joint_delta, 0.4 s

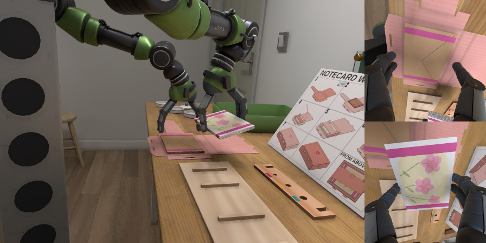R joints -12 -13 100 15 -110 29, 354 -144 116, 23 -2 -97, 94 -27 23, 100, tips 0 -59 146, 12 58 147, -12 58 147. L joints -39 -15 90 -15 -38 -153, 342 24 55, -4 -3 -100, 93 -36 -3, 115, tips 0 66 146, 12 -66 147, -12 -66 147. Torso joints 816. Base. Camera -198 -629 307, 62 74 -26, 78 -63 5

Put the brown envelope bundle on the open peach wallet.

R359566420621528717485t500516502i500486501m500489501 L681485535549454569493t500497501i500502501m500503500 B500500500
